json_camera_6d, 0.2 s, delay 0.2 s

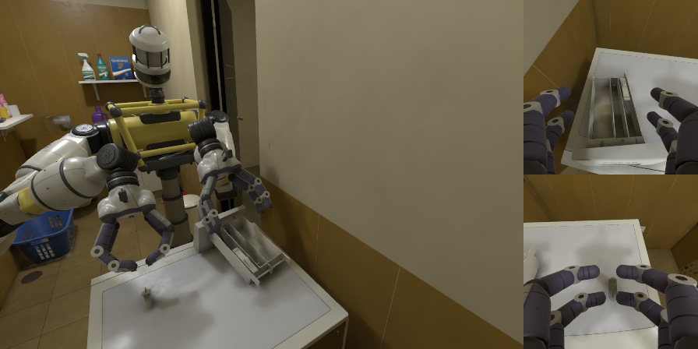R -326 255 661, 36 89 -28, -87 21 -45, 30, tips 30 -32 211, 29 23 210, -29 23 211, -29 -23 210. L -73 134 816, 43 87 -24, -79 24 -57, 171, tips 29 98 234, 29 -98 235, -29 -98 235, -29 98 235. Camera 588, -2 -93 -38
{"right": {"position": [-0.326, 0.255, 0.661], "rotation": [0.344, -0.404, -0.848, -0.869, 0.207, -0.450], "gripper": 0.030, "thumb": [0.030, -0.032, 0.211], "index": [0.029, 0.023, 0.210], "middle": [-0.029, 0.023, 0.211], "ring": [-0.029, -0.023, 0.210]}, "left": {"position": [-0.073, 0.134, 0.816], "rotation": [0.439, -0.434, -0.787, -0.787, 0.236, -0.570], "gripper": 0.171, "thumb": [0.029, 0.098, 0.234], "index": [0.029, -0.098, 0.235], "middle": [-0.029, -0.098, 0.235], "ring": [-0.029, 0.098, 0.235]}}

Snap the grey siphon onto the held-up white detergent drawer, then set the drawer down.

{"right": {"position": [-0.332, 0.257, 0.659], "rotation": [0.344, -0.401, -0.849, -0.869, 0.208, -0.450], "gripper": 0.015, "thumb": [0.030, -0.025, 0.210], "index": [0.029, 0.016, 0.209], "middle": [-0.029, 0.016, 0.209], "ring": [-0.029, -0.017, 0.208]}, "left": {"position": [-0.066, 0.155, 0.808], "rotation": [0.497, -0.336, -0.800, -0.773, 0.246, -0.584], "gripper": 0.171, "thumb": [0.029, 0.098, 0.234], "index": [0.029, -0.098, 0.234], "middle": [-0.029, -0.098, 0.234], "ring": [-0.029, 0.098, 0.234]}}
